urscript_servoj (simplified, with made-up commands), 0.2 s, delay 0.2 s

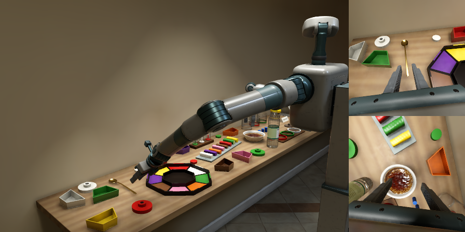R joints 53 47 -50 84 -115 98 -33, 647 -415 122, 0 0 -100, 86 -51 0, 94. L joints 70 81 -108 86 53 -9 -139, 613 670 81, 70 2 -71, 4 -100 0, 34. Torso joints 860. Base. Camera -497 1540 764, 67 -69 -26, -72 -70 -1
right: servoj([0.9329, 0.8259, -0.8685, 1.4682, -2.0104, 1.7139, -0.5747])
right: rq_move(67)
left: servoj([1.2258, 1.4100, -1.8868, 1.4969, 0.9315, -0.1623, -2.4226])
left: rq_move(188)
set_torso([0.860])
set_base([0.000, 0.000, 0.0000])

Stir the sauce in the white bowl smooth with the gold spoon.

right: servoj([0.9338, 0.8248, -0.8690, 1.4650, -2.0108, 1.7133, -0.5760])
left: servoj([1.2680, 1.3307, -1.9798, 1.3919, 1.0398, -0.1020, -2.4941])
set_base([0.000, 0.000, -0.0003])
